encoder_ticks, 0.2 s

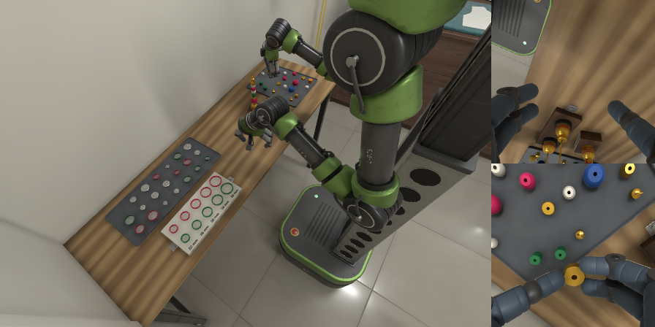R joints -5 5 107 -26 -80 -141, 542 -231 926, 1 0 -100, -80 61 -1, 13, tips 0 -16 129, 12 14 131, -12 14 130. L joints -13 -25 135 -12 -69 -140, 376 144 936, 10 -25 -96, 93 37 0, 71, tips 0 45 145, 12 -43 146, -12 -43 147. Torso joints 683. Base. Camera 29 603 1629, 38 -42 -82, -82 -57 -8
1995,2107,3266,1753,1133,445,13,0,-16,129,12,14,131,-12,14,130,1905,1764,3583,1917,1265,455,71,0,45,145,12,-43,146,-12,-43,147,683,0,0,2048

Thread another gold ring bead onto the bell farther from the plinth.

1921,2067,3407,1768,1040,393,10,0,-15,128,12,12,129,-12,13,130,1905,1764,3583,1916,1265,455,72,0,45,145,12,-43,146,-12,-43,147,683,0,0,2048
